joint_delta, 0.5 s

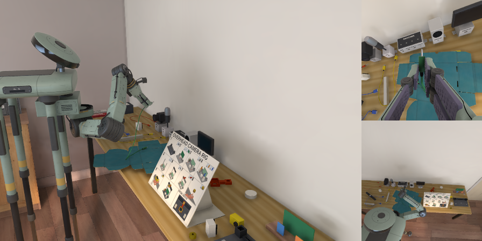R joints 68 98 -35 130 106 -98 -109, 587 20 335, 57 24 -78, 4 -96 -26, 10. Torso joints 576. Base. Camera 363 -1717 796, 22 92 -31, 97 -24 0

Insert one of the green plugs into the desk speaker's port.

R487434325581325541393490 B500500500
